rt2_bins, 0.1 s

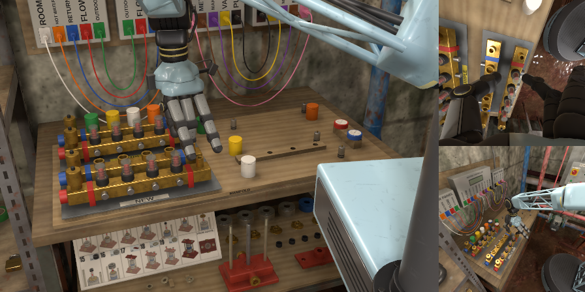R 629 408 143, -5 -2 -100, -92 -39 5, 42, tips 0 -34 175, 30 120 161, 0 31 178, -30 119 162. Camera -328 396 630, 88 -7 -48, -9 -100 -2

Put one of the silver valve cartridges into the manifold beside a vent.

0 144 119 128 128 128 158 184 128 128 128 128 129 127 128 128 128 128 128 128
